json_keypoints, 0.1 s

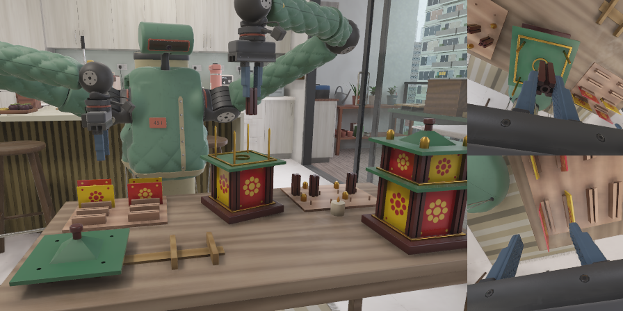R 505 -217 913, 0 1 -100, 100 -8 0, 64. L 686 163 1088, -1 1 -100, 23 -97 -1, 20. Camera 1490 -108 1115, -94 26 -22, 27 96 1
{"right": {"points": [504.7, -217.4, 1032.8, 463.4, -213.4, 912.7, 546.9, -219.7, 913.0]}, "left": {"points": [687.1, 161.7, 1208.1, 691.0, 142.9, 1088.0, 681.8, 182.3, 1088.3]}}

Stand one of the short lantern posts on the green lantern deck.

{"right": {"points": [496.5, -246.0, 996.9, 454.6, -241.6, 877.0, 538.0, -250.0, 876.8]}, "left": {"points": [698.1, 118.4, 1199.8, 700.5, 109.3, 1079.7, 695.8, 128.8, 1079.8]}}
